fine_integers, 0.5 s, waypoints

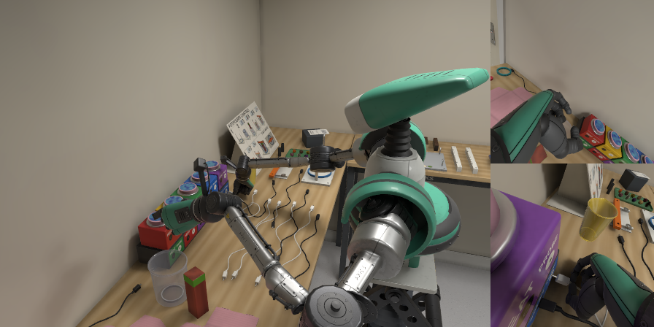R 648 -401 10, 34 22 -92, -8 -96 -26, 0, tips 17 39 106, 21 54 107, 6 45 62, -10 42 56, -22 42 51. L 546 241 358, 50 -73 -46, -76 -63 17, 15, tips 18 -26 107, 17 -68 107, 6 -43 74, -10 -40 67, -21 -39 60. Base. Camera 53 972 895, 33 -84 -43, -94 -35 -4
64768,-40116,1033,-28478,1868,-4767,0,1698,3921,10568,2081,5414,10693,627,4525,6223,-1003,4243,5623,-2178,4176,5127,54609,24056,35751,21181,-8599,11565,1493,1755,-2578,10671,1729,-6801,10741,612,-4342,7446,-977,-3995,6655,-2126,-3897,5980,0,0,0

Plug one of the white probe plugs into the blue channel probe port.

65045,-39994,2602,-28462,1850,-4803,0,1918,4993,9912,2116,4380,10032,629,4480,6259,-1014,4265,5591,-2120,4105,5152,54632,24085,35732,21183,-8598,11560,1504,1757,-2571,10672,1718,-6817,10721,608,-4284,7414,-982,-4002,6679,-2115,-3972,5937,6,6,4
